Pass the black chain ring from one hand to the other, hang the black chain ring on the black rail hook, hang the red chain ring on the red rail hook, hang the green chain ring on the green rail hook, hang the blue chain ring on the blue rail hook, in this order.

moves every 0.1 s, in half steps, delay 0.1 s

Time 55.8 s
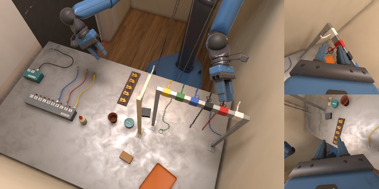C562 R448711415554577465417554490036e473669492 L578675338511532406419448473036e596710447

L482490582501508494500
L468518581500512488500
L456548569500518482500
L450574547502522480500
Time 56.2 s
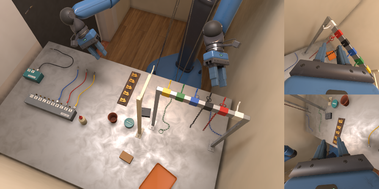C562 R448711415554576465417554490036e473669492 L572677355506531405413454479036e598714457

L448588527504524480500
L447596512510524482500
L448600506515524485500
L449602500517522485500
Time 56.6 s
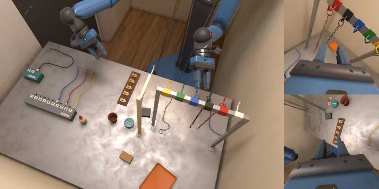C562 R448711415554577465417554490036e473669492 L561697361494536407405469494036e604717470

L450600494520520483500
L453598493520520481500
L455598491518520481500
L455600489514520480500
